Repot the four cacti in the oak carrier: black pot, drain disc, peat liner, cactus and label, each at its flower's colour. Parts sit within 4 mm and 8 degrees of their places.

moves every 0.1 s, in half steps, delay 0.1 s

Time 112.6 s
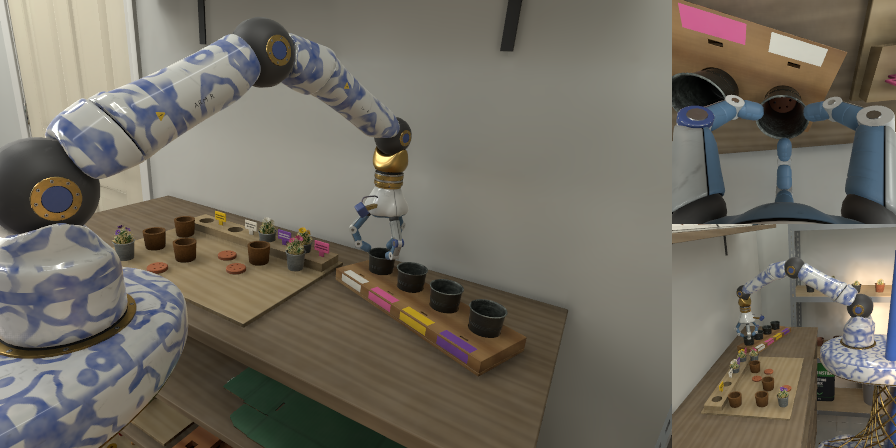C519 R529590466500600500466500594051t500466634i529517634m472517633e472493418

Ri499500500m497501501
Rm501499500
hold
Ri499499499m503499499
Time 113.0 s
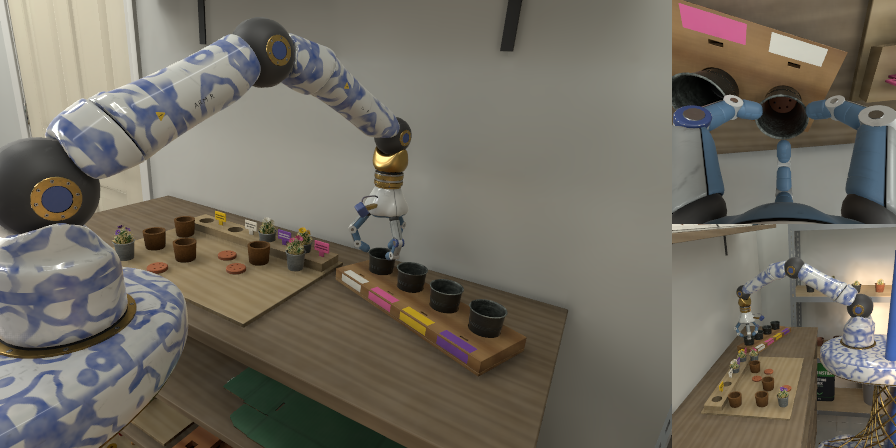C519 R529590466500600500466500594053t500466634i529517634m469517634e472493419

R500500500t500499501
R492490501t500500501
R480476504502502500500
R453470509502506500500t500502499
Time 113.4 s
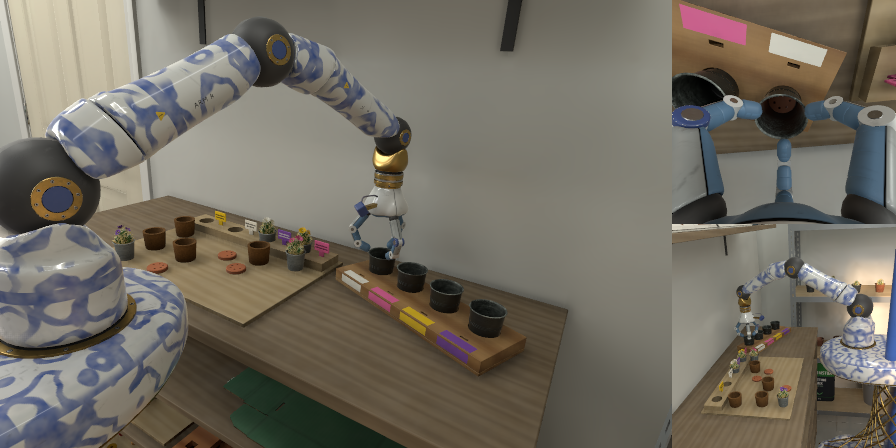C519 R528589466500600500467500594051t500465635i529516633m471517633e470491418

R425474514500508500500
R402482520500510500500
R392488522500512500500
R388492522500516500500
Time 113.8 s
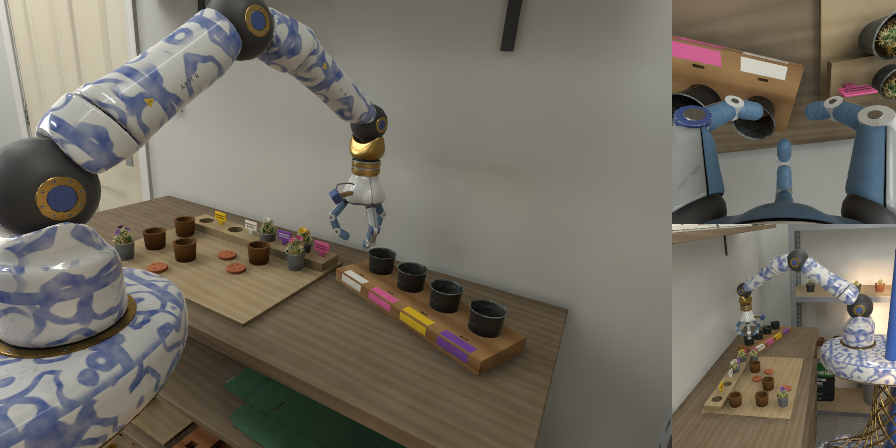C519 R511584469500600501473500596050t500467634i529516633m472517633e459480418

R388496522498518502500e433468510
R388498522498518502500
R388500522500518500500
R388500522500518500500
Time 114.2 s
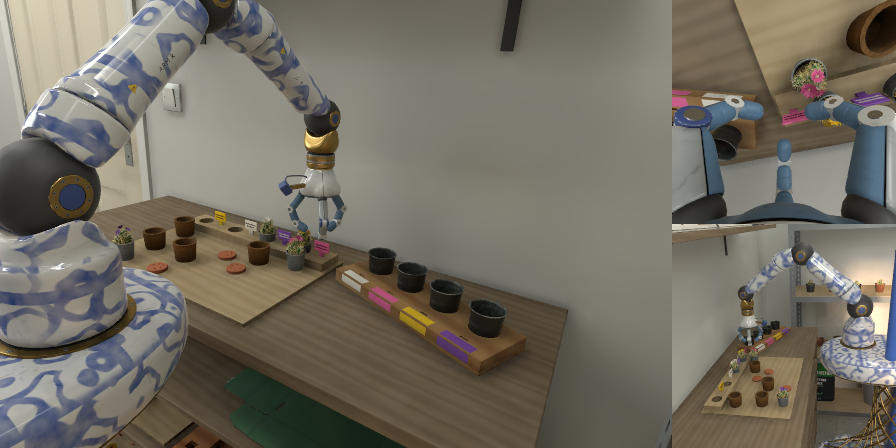C519 R487583474500600500485500599050t500467634i529516633m472517633e445474420

R388500522500518502500
R388502522500516502500
R388506522500516500500
R390514522500514500500
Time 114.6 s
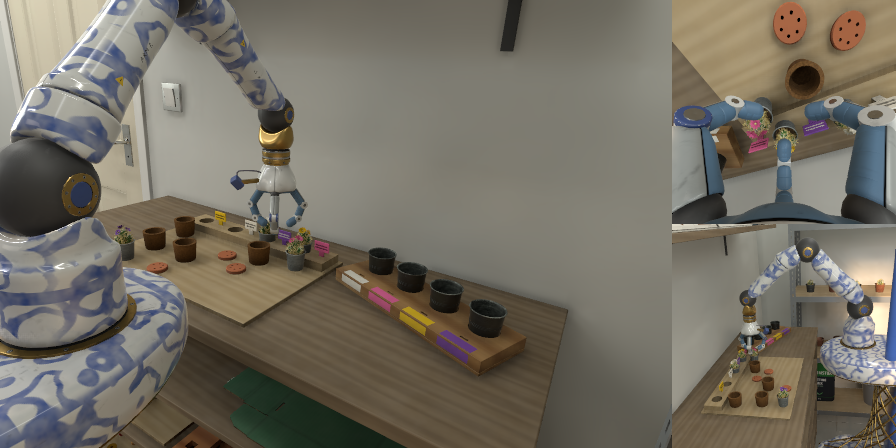C519 R464584479500600500498500600050t500467634i529516633m472517633e432471421

R394522521500512502500
R412534518500510502500
R430544515500506500500
R457542510500504500500
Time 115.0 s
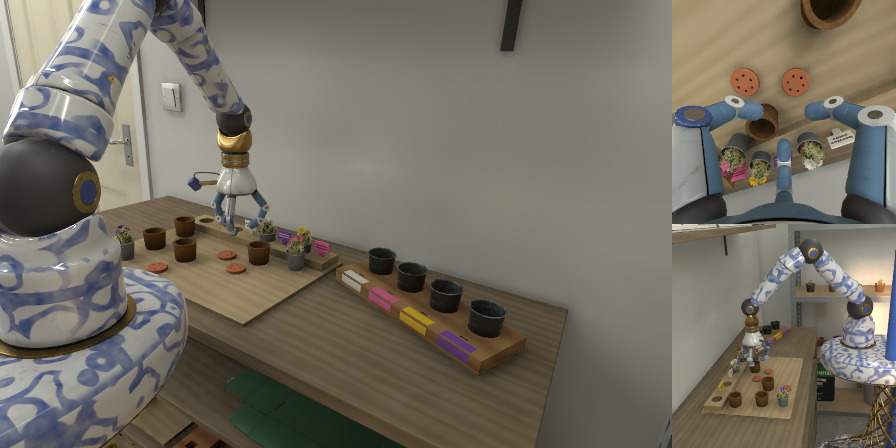C519 R443589483500600500507500600050t500467634i529516633m472517633e423473425

R480532504
R496518501
R500508500
R500502500
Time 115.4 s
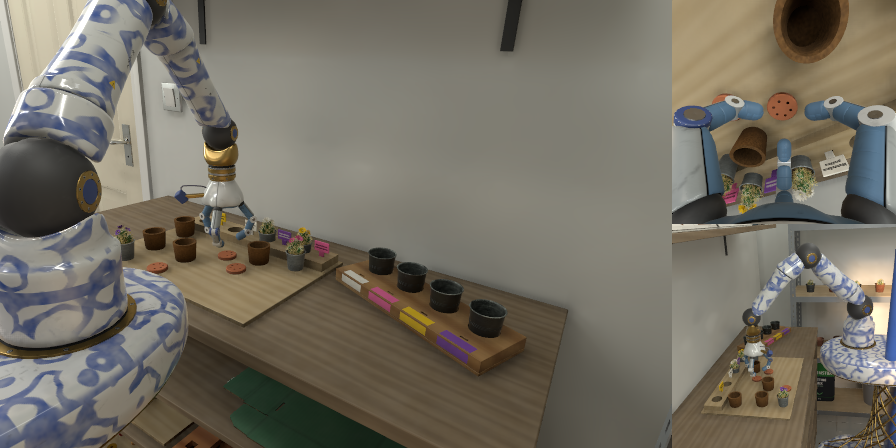C519 R439595484500600500508500600050t500467634i529516633m472517633e423475428

hold
hold
R502512500
R504526501
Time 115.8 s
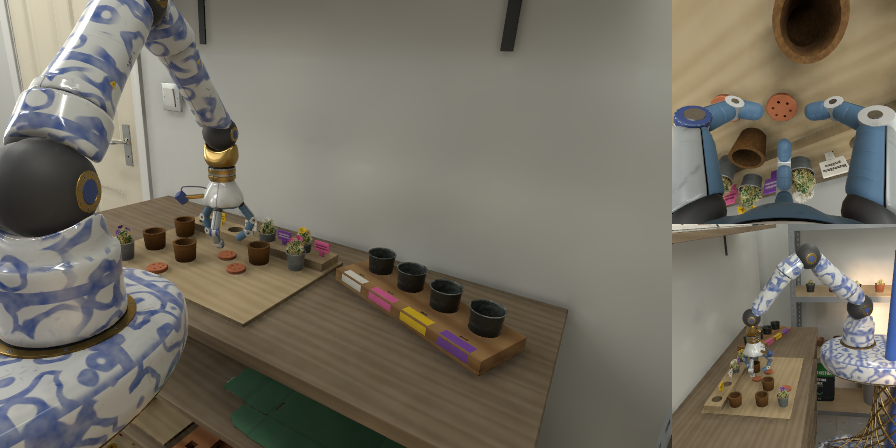C519 R439596484500600500508500600050t500467634i529516633m472517633e423476428

R504532501
R504532501
R502528500
R502520500
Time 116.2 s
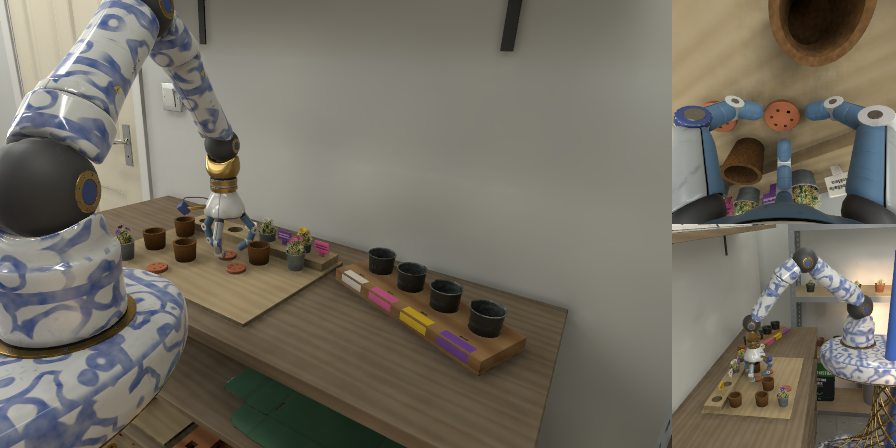C519 R440603484500600500508500600050t500467634i529516633m472517633e424480431

R500512498
hold
hold
Rt500503499i497498500m503498500
Rt500505499i495497500m505497500
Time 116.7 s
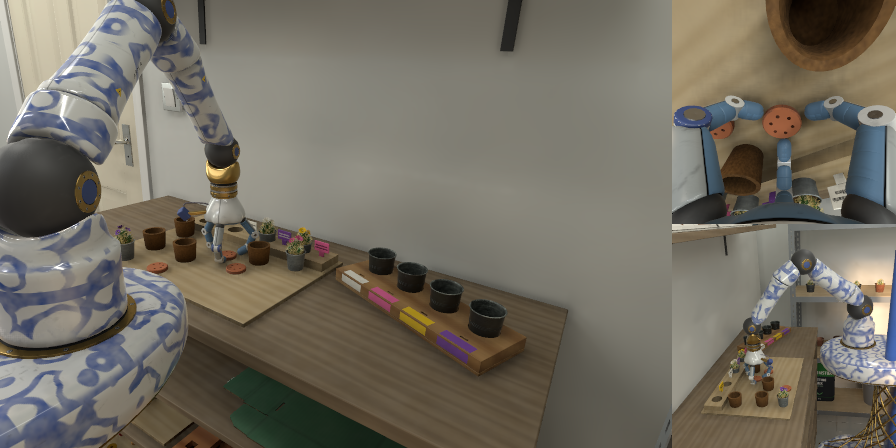C519 R440605484500600500508500600049t500467634i528516633m472517633e424480432

Ri495498499m504497499
Ri496498499m504497499
Rt500497501i495497500m501499500
hold
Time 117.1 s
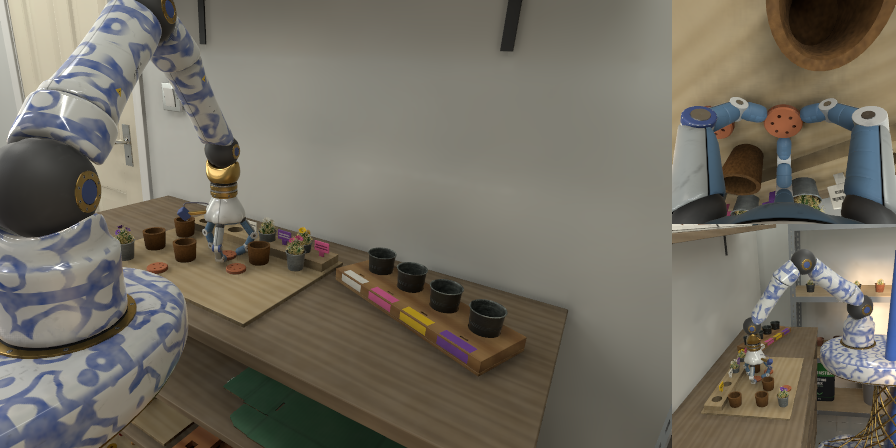C519 R440605484500600500508500600040t500471633i523514633m476514633e424480432

Rt500504499i499500499m502499499
Rt500508497i497499497m505497497
Ri497499497m506497497
Rt500504498i497498498m504498498
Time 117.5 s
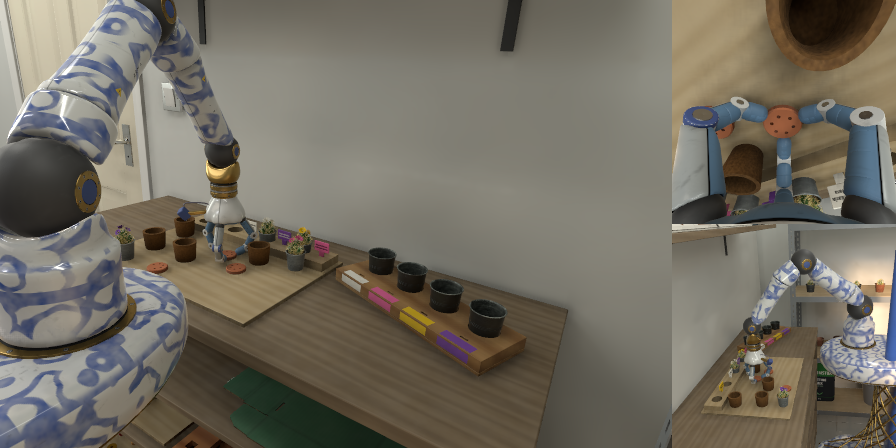C519 R440605484500600500508500600038t500473633i522513632m476514632e424480432

Rt500503499i498498499
hold
hold
R502484500t500503499i497498499m504498499e493492495
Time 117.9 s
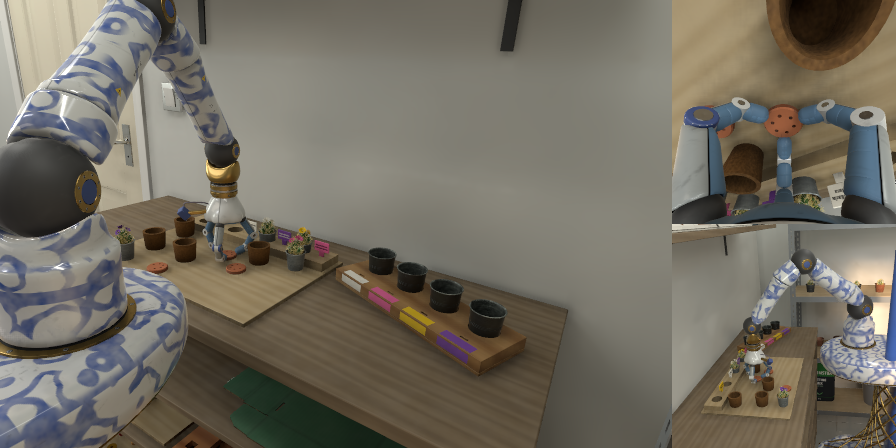C519 R440604484500600500508500600037t500473632i522513632m477514632e424480432

R504464499m504497498
R511440496m504498499
R523426492t500502499m503499499
R543426482498498500500
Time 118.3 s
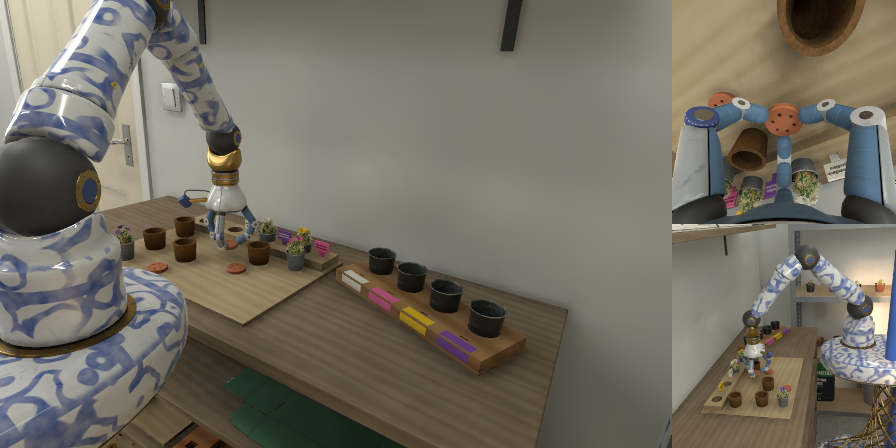C519 R442593483500600501508499600037t500473633i522513632m477514632e424474426

R565434476t500503499
R584452471500496500500i496498498m504498498
R596470466500494502500m503498498
R603486461498494500500t500502499i497499499
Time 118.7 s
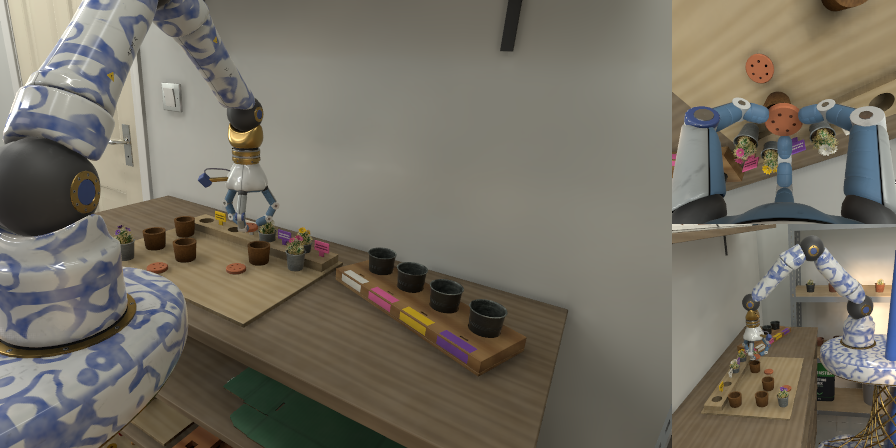C519 R458583477500600501505499600037t500473633i522513632m477514632e431469419

R607496460498494500500
R609500462500494500500m503499499
R609500462500492500500
R607500460500492498500
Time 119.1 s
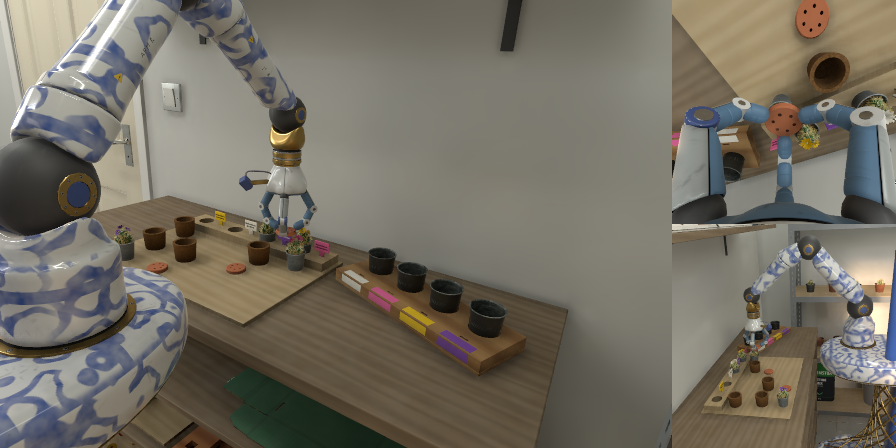C519 R481582469499600500500500600037t500473633i522513632m477514632e443470417

R607500460500492498500
R609500460500492500500e550520495
R607500460500492500500e552524495
R607500462500494498500
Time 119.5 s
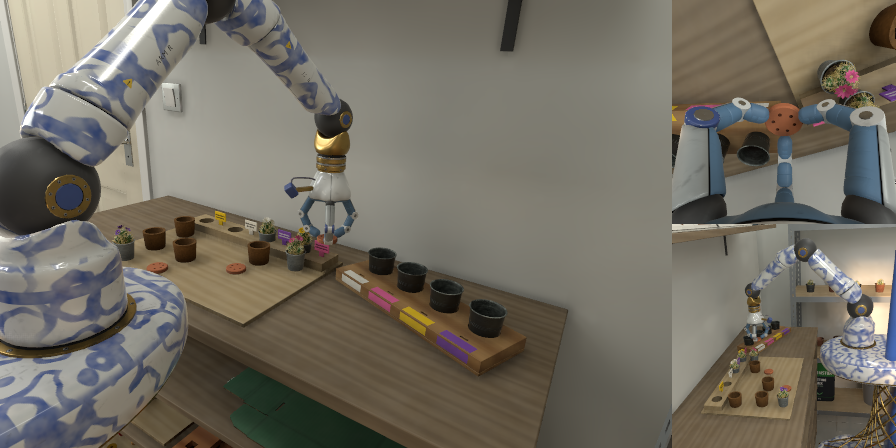C519 R504582461499600500494500600037t500473633i522513632m477514632e454474415

R609502460500494498500
R609502462500494500500
R605504463500494500500
R595504464500496498500
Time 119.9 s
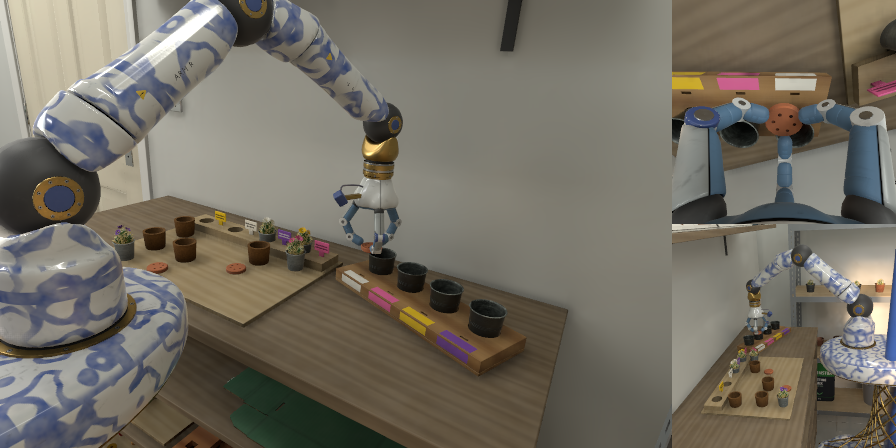C519 R527583453499600500489500599037t500473633i522513632m477514632e467482412

R582506469500496498500
R559508479
R536508487i496499498
R517504495
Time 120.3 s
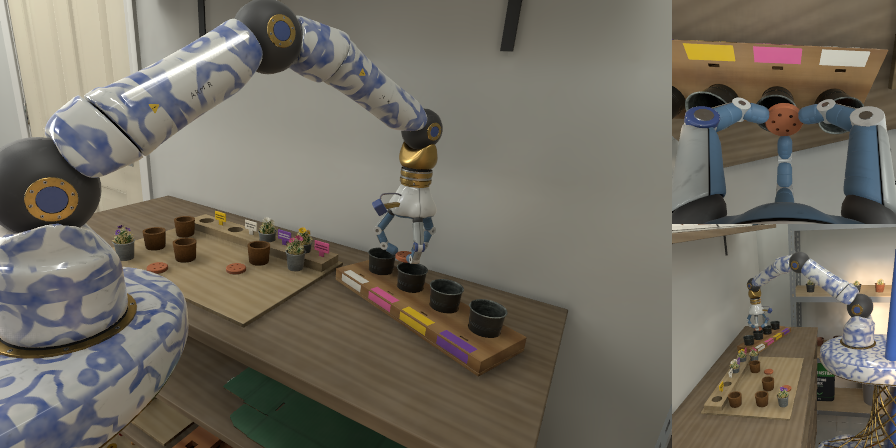C519 R540584447499600500487500599037t500473633i522513632m477514632e476489410

R506502499
hold
R500500500
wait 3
R502510500
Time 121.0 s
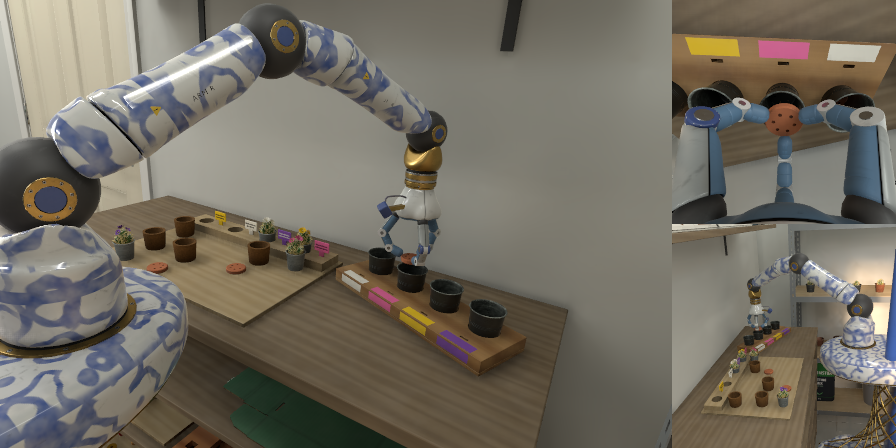C519 R541585447500600500487500599037t500473633i522514632m477514633e476490410

R506522499
R506526501
R502522502i497499499
R500512500t500501500i499500500m501500500
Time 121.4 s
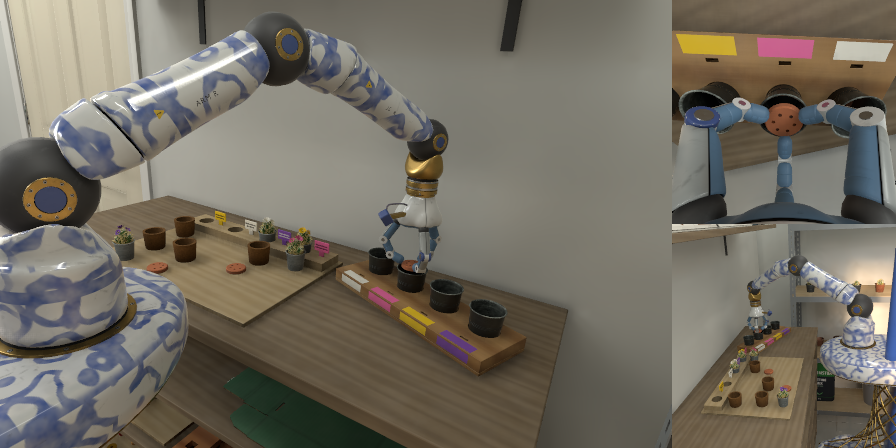C519 R542589447500600500487500599037t500473633i522514632m477514633e478493411

Rt500499500i501500500m499500500
Rt500498500i501501500m499501500
Rt500497500i502501500m498501500
Rt500497500i503502500m497502500
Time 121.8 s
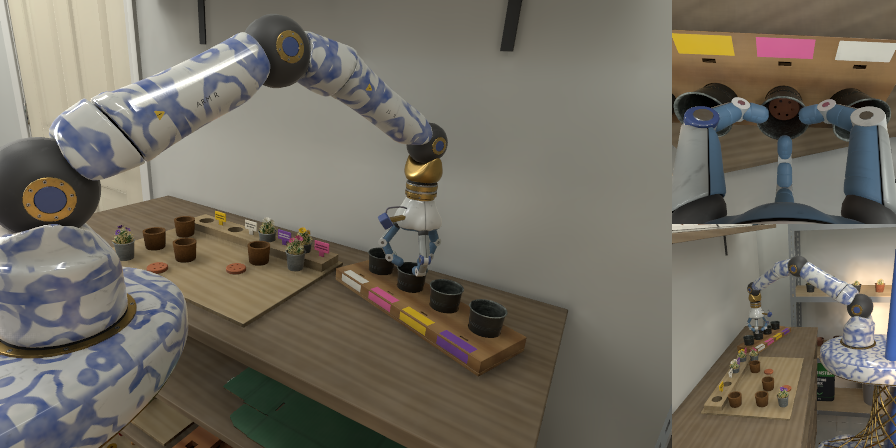C519 R542590447500600500487500599039t500472633i523514632m476515633e478493411

Rt500496500i504502500m496502501
Ri504502501m496501501
hold
Rm497501501
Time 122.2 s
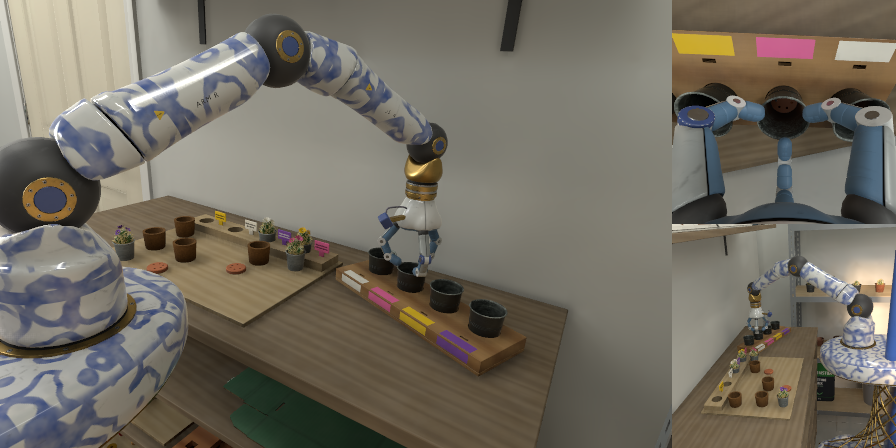C519 R542590447500600500487500599047t500468633i527516633m473516633e478493411

Rm497501501
Ri502500500
Ri501500500
hold
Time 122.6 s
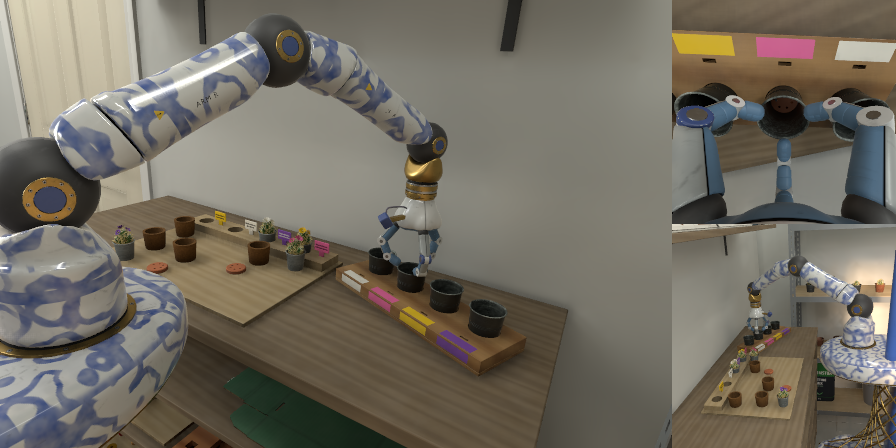C519 R542590447500600500487500599049t500468633i528516633m471516633e478493411

hold
hold
R494486501
R482474503500502500500t500499501i501500501m498501502
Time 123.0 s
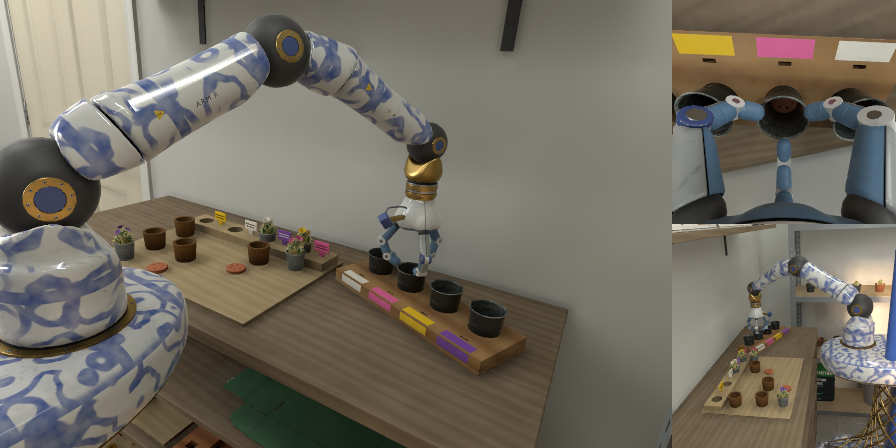C519 R542589447500600500487500599049t500468633i528516633m471517634e477492411

R459468507500506500500m500500501
R433470512500510500500m501500500
R412476518500514500500
R400482520500518500500
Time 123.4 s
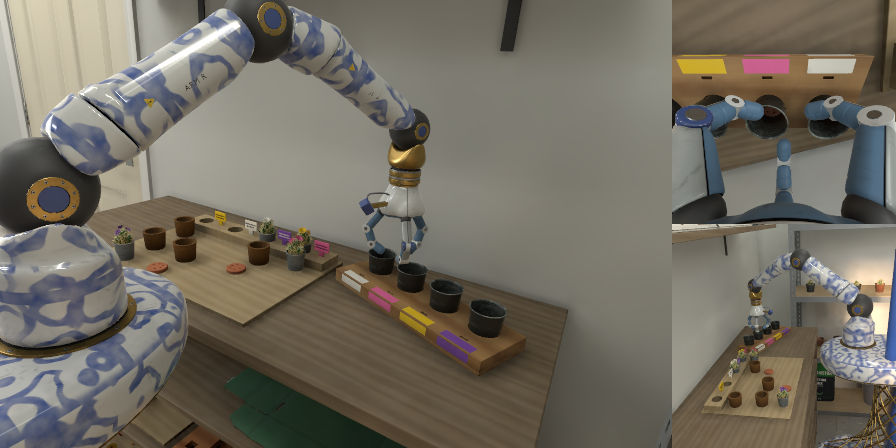C519 R529583450500600500494500600051t500467634i529516634m471517634e468482411

R394488521500520500500
R394492521500524502500
R392494522500526502500e432464508
R394496521500526502500
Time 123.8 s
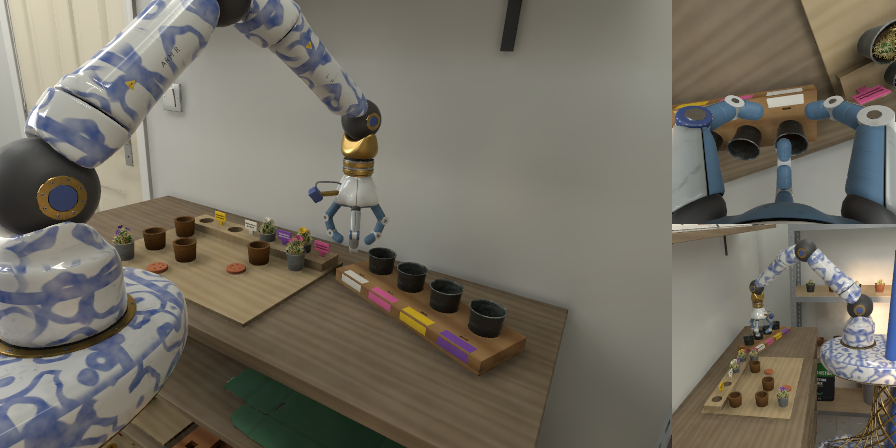C519 R507581454500600500511499599051t500467634i529516634m471517634e454472412

R394498521500528500500
R396500521500528500500
R394502521500526502500
R394504521498526502500
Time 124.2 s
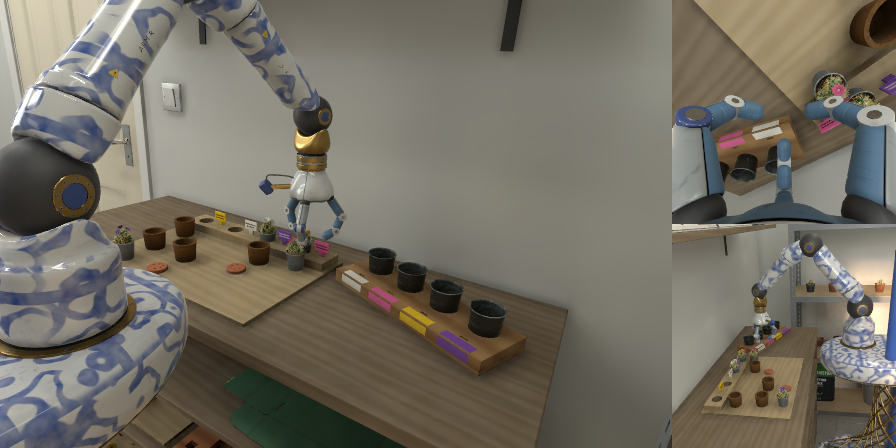C519 R484581459501600501531499595051t500467634i529516634m471517634e441466413

R394508521498526502500
R394512521500524502500
R396520521500520500500
R402528520500518500500
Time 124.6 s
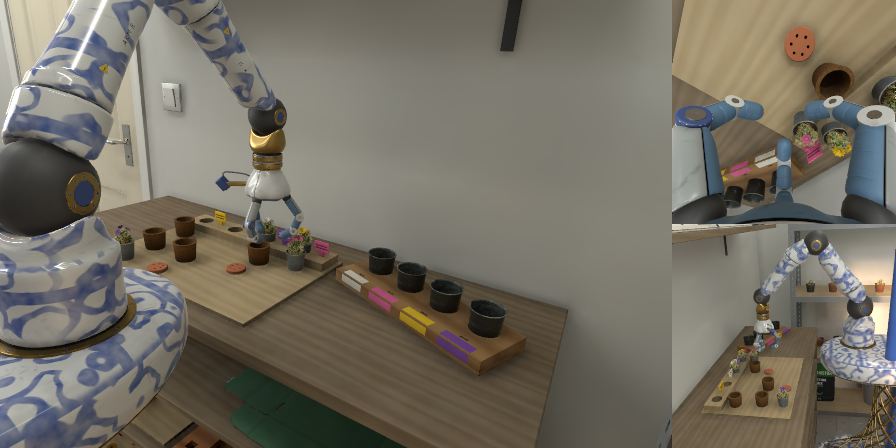C519 R462584463501600500547500588051t500467634i529516634m471517634e430464414

R418536517500514502500
R437542513500510502500
R463538509
R482530503
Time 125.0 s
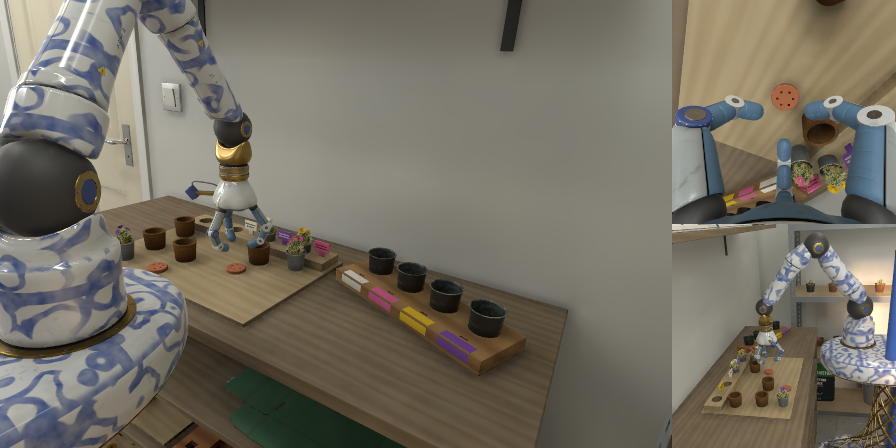C519 R448592466500600500554500584051t500467634i529516634m471517634e424467419

R496516501
R500506498
R500502500
hold
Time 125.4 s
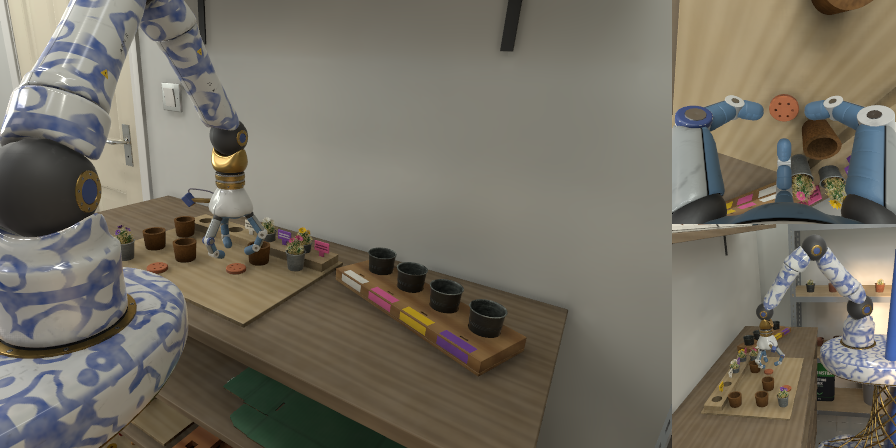C519 R447594466500600500554500584051t500467634i529516634m471517634e424468420

hold
hold
R506512499
R510526500
R509534503
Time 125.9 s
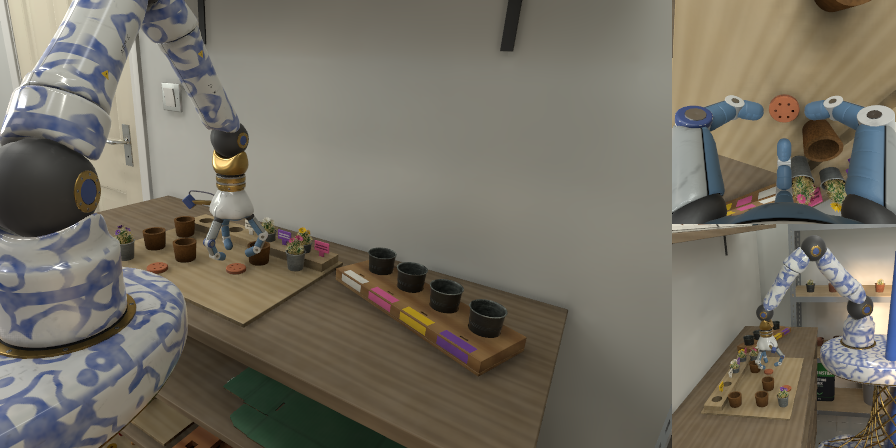C519 R448597466500600500553500585051t500467634i529516634m471517634e425470422

R504536501
R502530500
R500522500
R500512500
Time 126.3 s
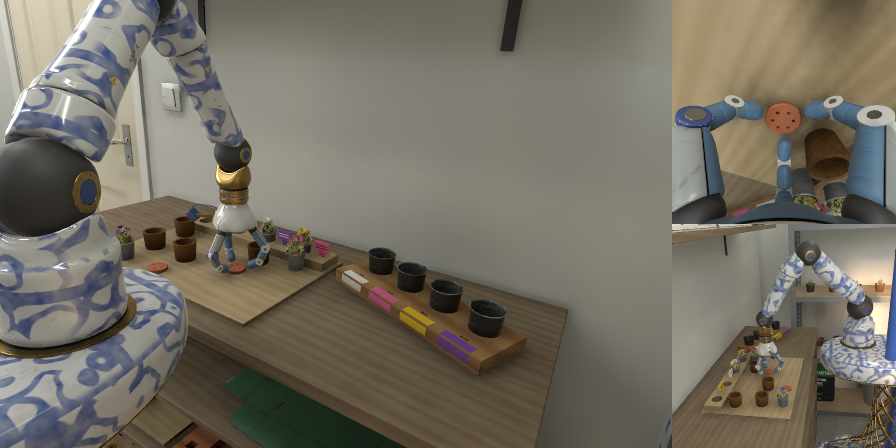C519 R449604467500600500554500584051t500467634i529516634m471517634e427474425

hold
hold
Rt500503499i497499499m502498499
Rt500505499i495498499m504497499
hold
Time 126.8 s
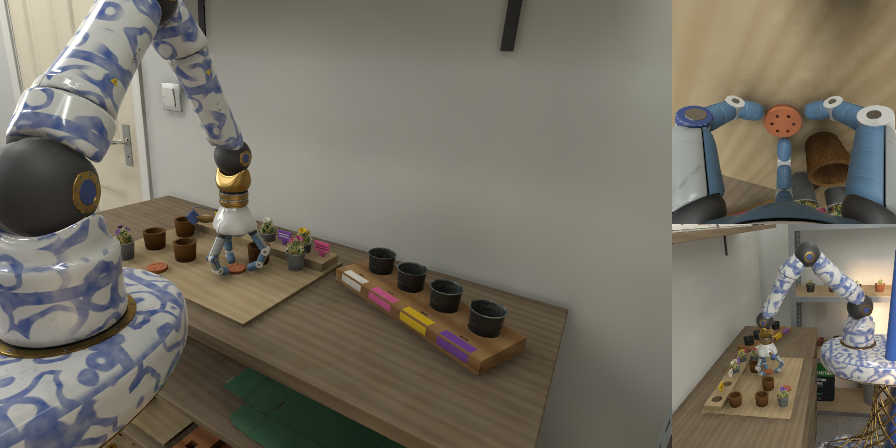C519 R449604467500600500554500584046t500469633i527516633m473516634e427474426

Ri497498499m503498499
Ri495497499m505497499
Rm505497500
Rt500504500i496497500m505497500
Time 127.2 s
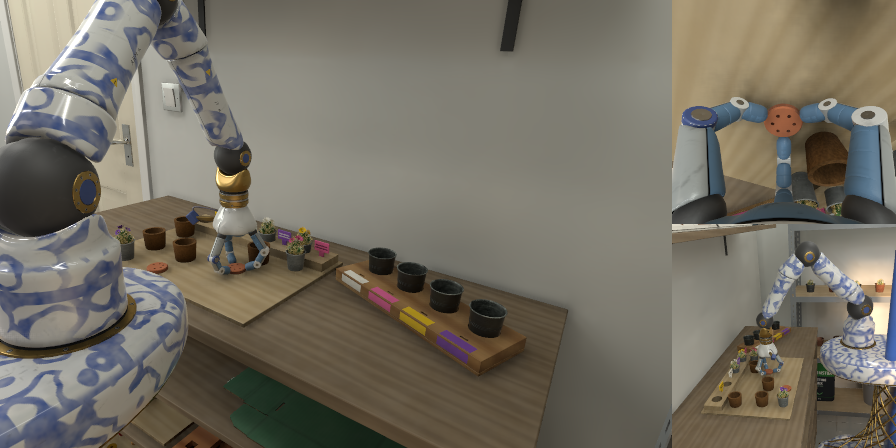C519 R449604467500600500554500584039t500472633i523513633m476513633e427474426

Rt500502499i499499499m502500499
Rt500504498i496498498m504498497
Rt500504498i495497497m505497496
hold
hold
